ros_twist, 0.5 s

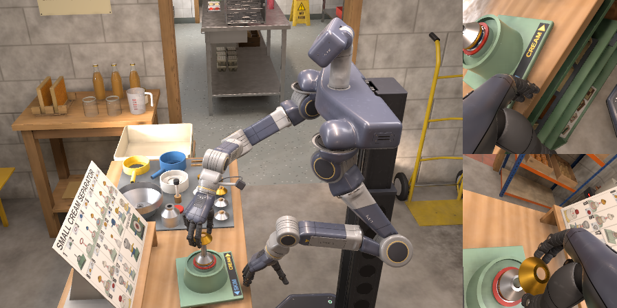R 461 214 182, 1 1 -100, 50 86 1, 53, tips 15 12 125, 24 80 126, 6 80 126, -10 40 64, -21 39 58. L 264 256 38, -23 7 -97, -89 39 23, 96, tips 15 12 123, 21 -106 124, 4 -106 125, -13 -107 122, -28 -104 102. Base. Camera 380 1322 1093, -1 -87 -49, -100 2 -2

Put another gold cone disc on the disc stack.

right_twist: {linear: {x: -0.001, y: -0.002, z: -0.082}, angular: {x: 0.00, y: 0.00, z: 0.00}}
right_gripper: {position: 0.050}
right_thumb: {thumb_x: 0.000, thumb_y: 0.000, thumb_z: 0.000}
right_index: {index_x: 0.000, index_y: 0.000, index_z: 0.000}
right_middle: {middle_x: 0.000, middle_y: 0.000, middle_z: 0.000}
right_ring: {ring_x: 0.000, ring_y: 0.000, ring_z: 0.000}
right_little: {little_x: 0.000, little_y: 0.000, little_z: 0.000}
left_twist: {linear: {x: 0.000, y: 0.000, z: 0.000}, angular: {x: 0.00, y: 0.00, z: 0.00}}
left_gripper: {position: 0.096}
left_thumb: {thumb_x: 0.000, thumb_y: 0.000, thumb_z: 0.000}
left_index: {index_x: 0.000, index_y: 0.000, index_z: 0.000}
left_middle: {middle_x: 0.000, middle_y: 0.000, middle_z: 0.000}
left_ring: {ring_x: 0.000, ring_y: 0.000, ring_z: 0.000}
left_little: {little_x: 0.000, little_y: 0.000, little_z: 0.000}
cmd_vel: {linear: {x: 0.000, y: 0.000}, angular: {z: 0.000}}
